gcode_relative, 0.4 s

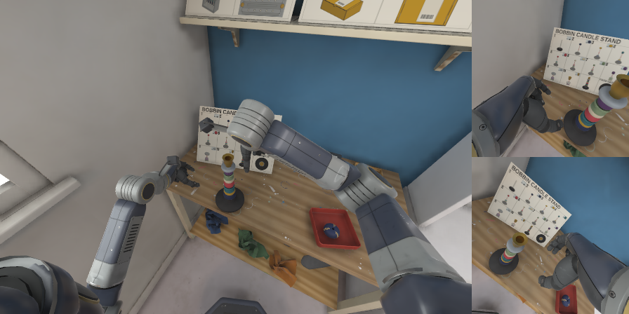R 493 2 324, 1 0 -100, 98 -17 1, 60, tips 15 9 124, 24 84 125, 6 84 125, -10 40 66, -21 39 59. L 511 206 196, 30 -56 -77, -88 -48 0, 43, tips 16 -7 125, 15 -87 126, 6 -44 74, -10 -40 66, -21 -38 59. Base. Camera 115 9 705, 71 7 -70, 10 -100 0

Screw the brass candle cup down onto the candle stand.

T1 G91 G1 X-14.4 Y-16.6 Z1.0 A0.0 B0.0 C0.0 S59.9
T2 G91 G1 X0.0 Y-0.3 Z0.1 A0.0 B0.0 C0.0 S43.4
